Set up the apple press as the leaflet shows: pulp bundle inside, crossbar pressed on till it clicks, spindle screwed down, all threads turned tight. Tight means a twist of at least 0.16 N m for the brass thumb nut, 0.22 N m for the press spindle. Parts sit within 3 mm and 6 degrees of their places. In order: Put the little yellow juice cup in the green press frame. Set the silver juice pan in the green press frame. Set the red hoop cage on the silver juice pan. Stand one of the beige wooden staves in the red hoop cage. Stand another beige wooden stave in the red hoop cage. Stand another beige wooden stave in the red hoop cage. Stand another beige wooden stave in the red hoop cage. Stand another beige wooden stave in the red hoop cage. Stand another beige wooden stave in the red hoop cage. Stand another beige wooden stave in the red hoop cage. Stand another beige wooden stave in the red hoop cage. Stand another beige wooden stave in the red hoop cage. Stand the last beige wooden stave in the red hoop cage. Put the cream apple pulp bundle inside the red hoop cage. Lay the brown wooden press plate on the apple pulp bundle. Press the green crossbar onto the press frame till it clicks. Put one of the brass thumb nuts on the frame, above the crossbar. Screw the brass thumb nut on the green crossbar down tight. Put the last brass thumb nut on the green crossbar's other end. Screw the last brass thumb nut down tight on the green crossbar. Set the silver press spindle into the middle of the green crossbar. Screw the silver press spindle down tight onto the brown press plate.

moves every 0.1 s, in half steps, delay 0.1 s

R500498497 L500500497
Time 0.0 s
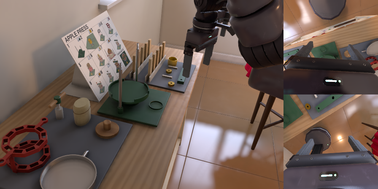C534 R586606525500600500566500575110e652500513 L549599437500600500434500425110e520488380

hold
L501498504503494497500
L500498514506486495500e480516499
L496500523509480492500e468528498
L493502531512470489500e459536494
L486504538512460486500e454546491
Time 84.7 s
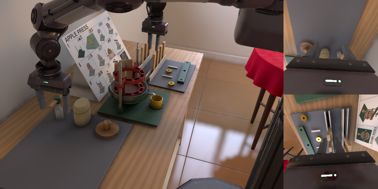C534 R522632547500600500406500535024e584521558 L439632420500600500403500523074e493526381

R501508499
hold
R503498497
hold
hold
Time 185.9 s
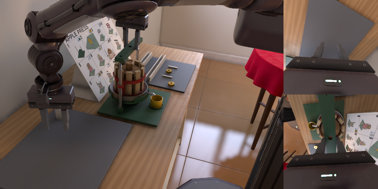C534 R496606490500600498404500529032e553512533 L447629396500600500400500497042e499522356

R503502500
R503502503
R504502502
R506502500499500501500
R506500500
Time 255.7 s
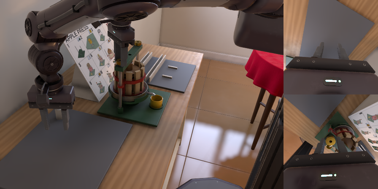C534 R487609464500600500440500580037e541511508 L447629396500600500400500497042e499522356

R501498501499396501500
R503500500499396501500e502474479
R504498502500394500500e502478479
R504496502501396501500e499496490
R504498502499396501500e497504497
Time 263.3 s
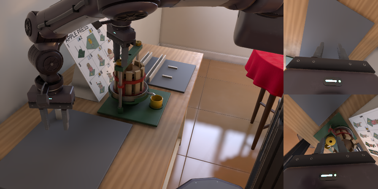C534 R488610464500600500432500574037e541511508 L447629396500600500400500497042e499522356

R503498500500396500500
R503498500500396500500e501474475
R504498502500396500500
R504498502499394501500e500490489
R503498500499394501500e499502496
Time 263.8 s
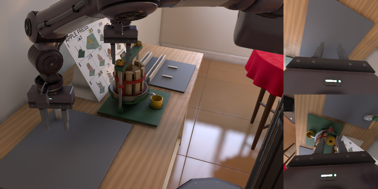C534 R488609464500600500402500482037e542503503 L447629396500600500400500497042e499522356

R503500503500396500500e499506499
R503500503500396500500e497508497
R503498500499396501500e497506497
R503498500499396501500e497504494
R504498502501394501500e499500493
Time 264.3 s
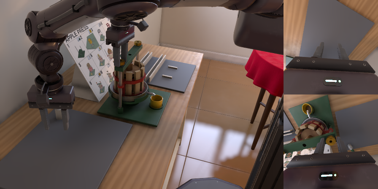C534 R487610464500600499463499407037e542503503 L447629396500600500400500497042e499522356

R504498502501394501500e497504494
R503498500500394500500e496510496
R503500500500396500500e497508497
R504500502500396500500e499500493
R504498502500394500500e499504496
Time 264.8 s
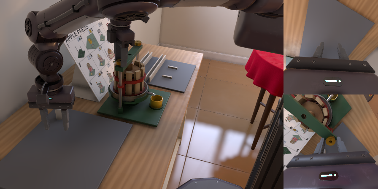C534 R488610464500600500560500420037e542503503 L447629396500600500400500497042e499522356

R504498502500394500500e497508497
R503498503500396500500e497506497
R503498503500396500500e497504494
R503498500500394500500e499498490
R503498500500394500500e499498490
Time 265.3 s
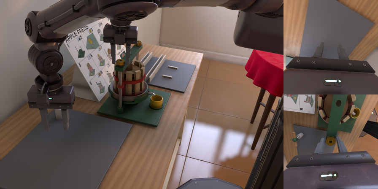C534 R488610464500600500600500509037e542503503 L447629396500600500400500497042e499522356

R504498502500412500500
R504500502500454500500
R504498502500488500500
R503498500
R501498501500500500486
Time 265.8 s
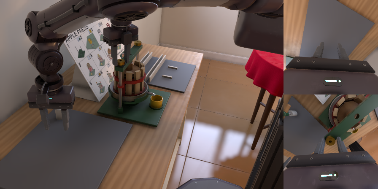C534 R488610464500600500582500557037e542501501 L447629396500600500400500497042e499522356

hold
hold
hold
hold
hold
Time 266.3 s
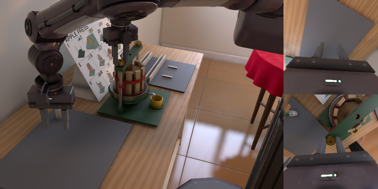C534 R487610464500600501582499557029e542501501 L447629396500600500400500497042e499522356

R504498502499518501500
R504498502499558501492
R504498502500592500500
R504498502500604500500
R503498500500606500500
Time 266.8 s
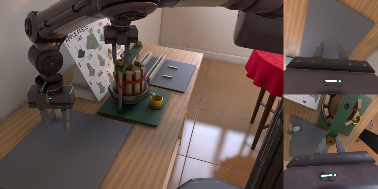C534 R487610464500600500600500510029e542504504 L447629396500600500400500497042e499522356

R503498500500606500500
R503498500500604500500
R503498500500604500500
R503498500499606501500
R503498500499604501500e498518504
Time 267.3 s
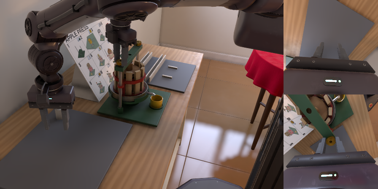C534 R488610464500600500561500421029e541513508 L447629396500600500400500497042e499522356

R503498500500604500500e499510499
R503498500500606500500e497508494
R501498501500606500500e499502496
R503498503500604500500e499500496
R503498503500604500500e497500491
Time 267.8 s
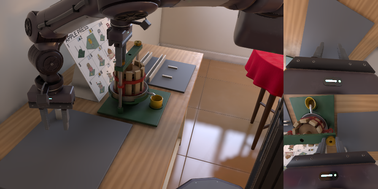C534 R488610464500600500465500406029e541516510 L447629396500600500400500497042e499522356

R503498503500606500500e497500491
R503498503500606500500e499502496
R503498503500606500500e499500496
R503498503500606500500e497506494
R503498503500606500500e497506494
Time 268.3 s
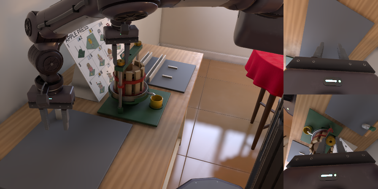C534 R487610464500600500402500481029e541515510 L447629396500600500400500497042e499522356

R503498503500606500500e497500491
R503498503500606500500e497500491
R504498502500604500500e497502491
R504498502500604500500e497502491
R506498503500606500500e497506494
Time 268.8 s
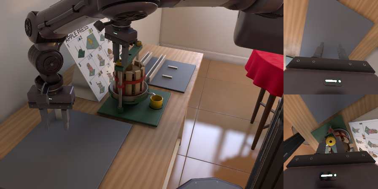C534 R487610464500600500432500573029e541515510 L447630396500600500400500497042e499522356

R506498503500606500500e497506494
R506498503500606500500e497508494
R504498502500606500500
R504498502499588499500
R504498502500546500500
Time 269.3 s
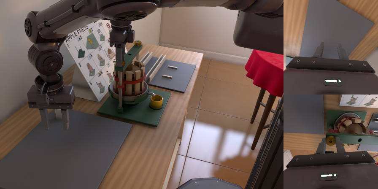C534 R487610464500600500525500597029e541518510 L447629396500600500400500497042e499522356

hold
hold
R504498502500500500510
R504498502500500500508
hold
hold
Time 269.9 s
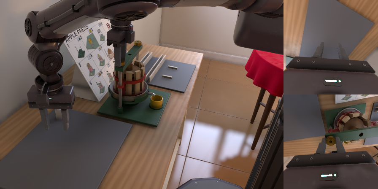C534 R487610464500600500537500593036e541520511 L447629396500600500400500497042e499522356

R504498502500498500500
R503498500500464500500
R503500500500420500500e498480486
R504500502500400500500
R504498502500396500500e499472484
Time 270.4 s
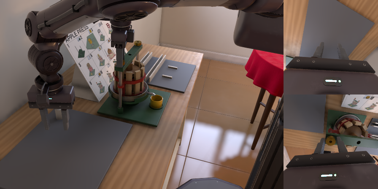C534 R487610464500600501497499600037e541517510 L447629396500600500400500497042e499522356

R504498502499394501500
R503498500499394501500
R503498500500396500500e501472480
R503498500500396500500
R504498502500396500500
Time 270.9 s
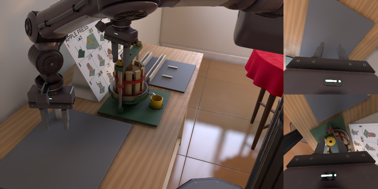C534 R487610464500600500414500551037e541509507 L447629396500600500400500497042e499522356

R504498502500396500500
R504498502500394500500
R504498502499394501500e499494490
R503498500499396501500e497504494
R503498503500396500500e497506494
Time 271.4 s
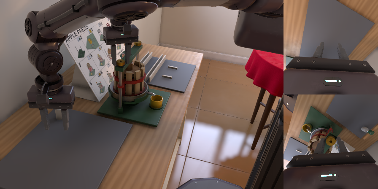C534 R488610464500600499412500453037e542503503 L447629396500600500400500497042e499522356

R504498502501394501500e497504494
R503498500499394501500e497506497
R503498500499396501500e497506497
R504500502500396500500e499504496
R504500502500396500500e497504491
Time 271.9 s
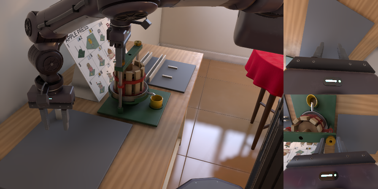C534 R488610464500600499493500400037e542503503 L447629396500600500400500497042e499522356

R501498501500394500500e499504496
R503498500500394500500e497508497
R504498502500396500500e497506497
R503498503499396501500e499502496
R504498502499394501500e499502496
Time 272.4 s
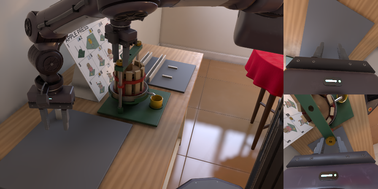C534 R487610464500600500581500441037e542503503 L447629396500600500400500497042e499522356

R504498502500394500500e497506494
R503498500500396500500e496506493
R503500500500396500500
R504500502500398500500
R504498502500430500500
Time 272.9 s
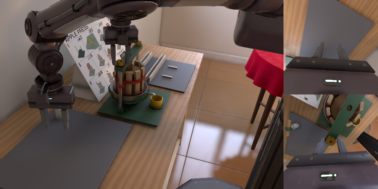C534 R487610464501600500593499537037e542502502 L447629396500600500400500497042e499522356

hold
R503498500499496501500
R503498503499500501483
R503498503
hold
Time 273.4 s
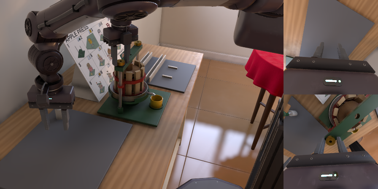C534 R488610464500600500583500556037e543499500 L447629396500600500400500497042e499522357

hold
R504498502500504500500
R504498502500536500500
R506498500500578500500
R504498502500598500500
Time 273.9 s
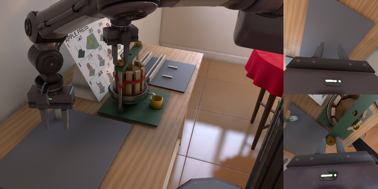C534 R487610464500600500592500538029e543500501 L447629396500600500400500497042e499522356

R504498502500602500500
R503498500500602500500
R503498500500602500500
R503498500500604500500
R503498500499604499500
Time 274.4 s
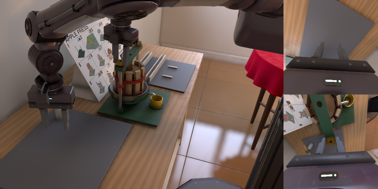C534 R488610464500600500583500444029e541508507 L447629396500600500400500497042e499522356

R503498500499602499500
R503498500500602500500
R503498500500602500500e499516501
R503498500499602501500e499502496
R501498501500602500500e499502496
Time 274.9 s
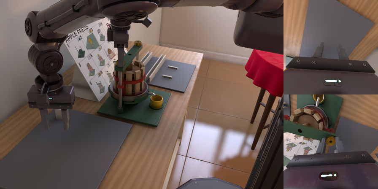C534 R488610464500600500499500400029e541516510 L447629396500600500400500497042e499522356

R503498503500604500500e499502496
R503498503500604500500e499508499
R503498503500602500500e499502496
R503498503500602500500e497500491
R503498503500604500500e497506494
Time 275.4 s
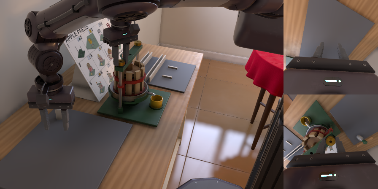C534 R488610464500600500416500446029e541516510 L447629396500600500400500497042e499522356

R503498503500604500500e499500496
R503498503500602500500e497500491
R503498503500602500500e499502496
R503498503500604500500e497500491
R503498503500604500500e497502491
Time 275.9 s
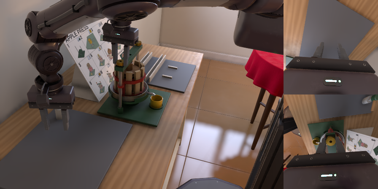C534 R487610464500600500409500541029e541516510 L447629396500600500400500497042e499522356

R504498502500602500500e497502491
R504498502500584500500
R504498502500560500500e497506494
R504498502500542500500e497498491
R504500502500528500500e498492489
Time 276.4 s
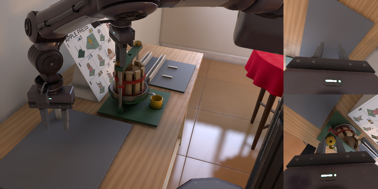C534 R488610464500600500461500592030e541516510 L447629396500600500400500497042e499522356

R504500502500518500500
R503498503500510500500
hold
hold
R501500501500502500513
hold
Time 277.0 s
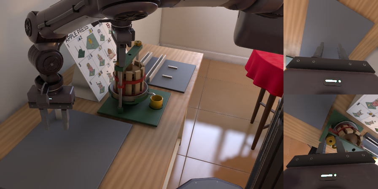C534 R488610464500600500472500596029e541515509 L447629396500600500400500497042e499522356

hold
hold
hold
R506498500
R506494500
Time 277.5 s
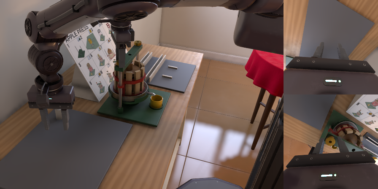C534 R487610464500600500473500596042e541515509 L447630396500600500400500497042e499522357

R504488502
R503478506
R501462518e506472503
R500458541e512462516
R496472572500498500500e517474533
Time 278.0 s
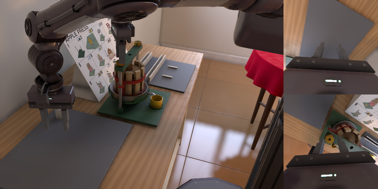C534 R487605465500600500473500596042e542511510 L447629396500600500400500497042e499522356

R494490593e519488540
R492504603500498500500e517496539
R492510603
R490514600500498500500
R491520599
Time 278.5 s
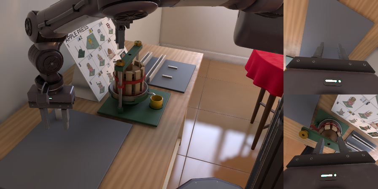C534 R485603490500600500472500596042e548507522 L447629396500600500400500497042e499522356

R494526599501498501500
R494530593501498501500
R495534576
R497534555500498500500
R500524530
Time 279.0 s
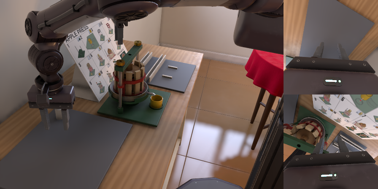C534 R482611515500600500470500595042e550512529 L447629396500600500400500497042e499522356

R504514510
hold
R503500500
hold
hold
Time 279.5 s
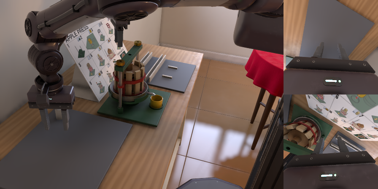C534 R481615519500600500469500595042e550515529 L447629396500600500400500497042e499522356

B500500497
B500500488
B500500473
B500500457
B500500445
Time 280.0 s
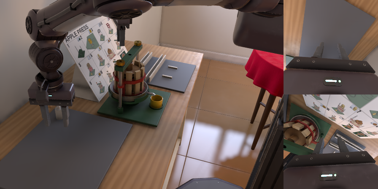C534 R485615524500600500473500596042e554515531 L446630402500600500400500501042e496522361

B500500438
B500500434
B500500433
B500500437
B500500445
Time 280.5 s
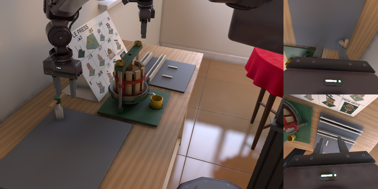C534 R511615551500600500497500600042e580515541 L444629441500600499403500525042e483522389

B500500456
B500500471
B500500487
hold
hold
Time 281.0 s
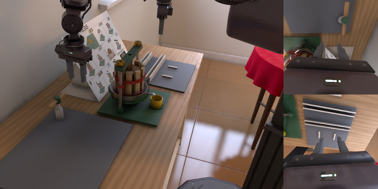C534 R529615563500600500511500599042e596515544 L448629465500600499408500539042e478522407

hold
hold
hold
L500494497
L492492491500498500500
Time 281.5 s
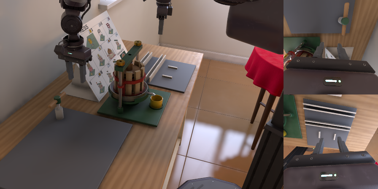C534 R529615563500600500511500599042e596515543 L447629464500600499408500539042e478522407

L475496479500496500500
L459504468500494500500e499520501
L446518457500490500500
L443526454500490500500
L453528465501492501500
